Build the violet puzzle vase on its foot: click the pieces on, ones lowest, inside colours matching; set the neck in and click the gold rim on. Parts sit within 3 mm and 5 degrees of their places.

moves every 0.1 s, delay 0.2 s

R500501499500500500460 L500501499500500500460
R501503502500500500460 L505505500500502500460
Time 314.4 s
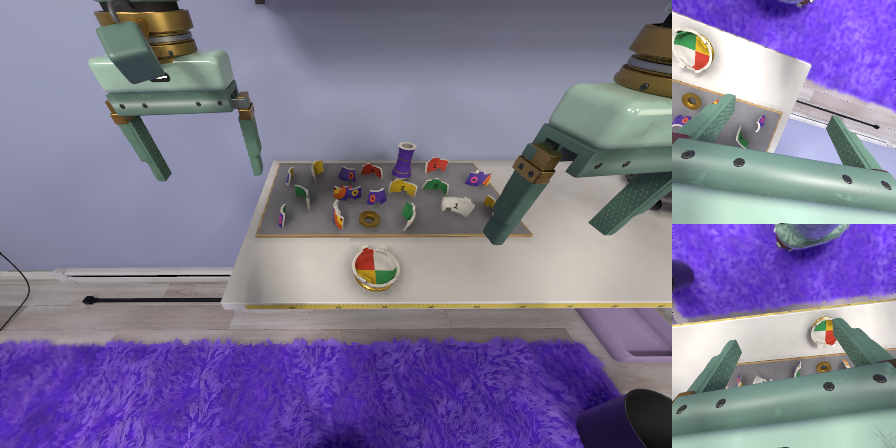C544 R551548289499600501401500489110e617524276 L455548315500600500401500488110e399506271

R503507508500501500460e502496495 L512512500500505500460
R505511515500503500463 L519518501500515499460
R507515522500506501500 L524522502500529499500
R508519528500511501500 L526524502500540498500
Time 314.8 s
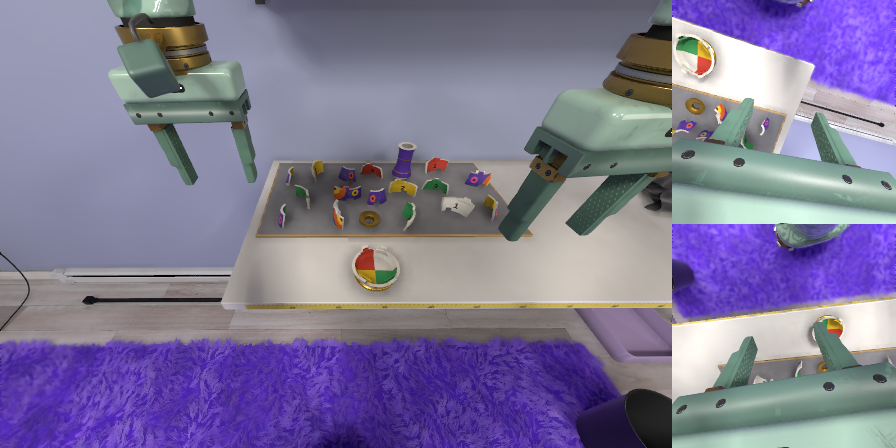C544 R552550291500600500400500490054e617524275 L459551315500600500400500495056e400507273

R510522532501516501500 L525523501500545498500
R510522533501520501500 L524522500499547498500
R511522533501522502500 L524522500499548498500e519533520
R511523534501522502500 L524522501499549498500
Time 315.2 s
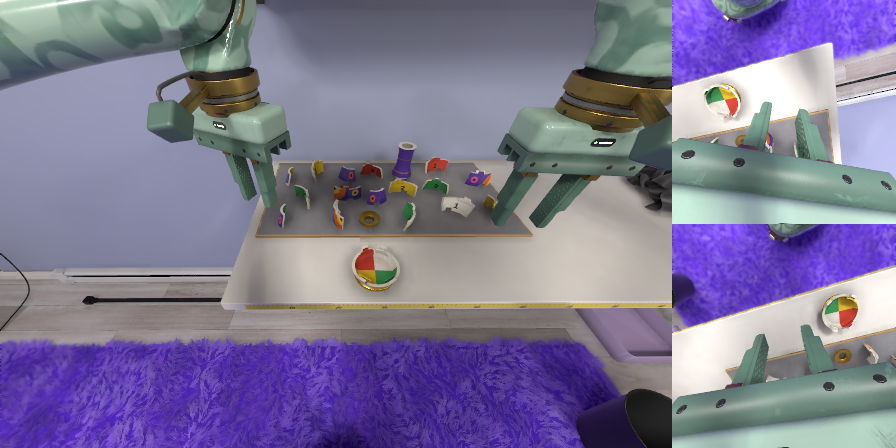C544 R556558304498600500400498510040e619528274 L470561316502600499415502553030e406518282

R510523535501522501500 L524522501499548499500
R510522535502523501500 L524522500499548499500
R510522534502522501500 L523522500499548499500
R511522535502522501500 L523522501499549500500
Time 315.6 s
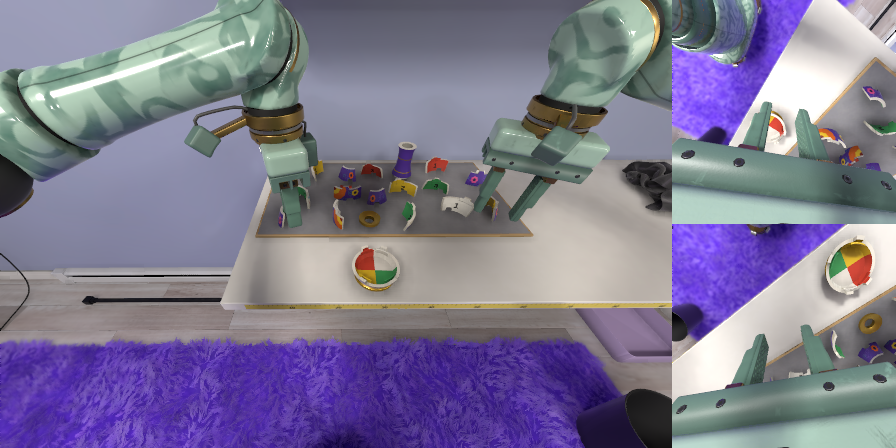C544 R561567319496600501409496542040e619534276 L480570316501600495474505596030e415532290

R511522536502523501500 L523522501499549500500e529515506
R511522535503523501500 L523521501499548500500e527510504
R510522534503522501500 L523521501500548501500e528508503
R510522535503522501500 L523522502500548501500e527510501
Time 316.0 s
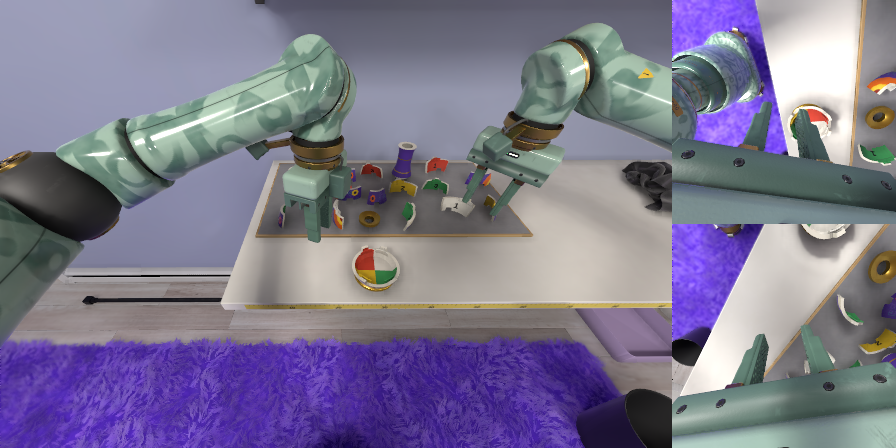C544 R566577335495600504429494570040e617539279 L490579317496600492546508588030e427543294

R511521536503523501500 L523522503500548501500e527511500
R511521535503523501500 L523521503500548501500e526511499
R510521535503522501500 L524521502500549501500e526512498
R510521536503522501500 L524521503501549501500e525515496
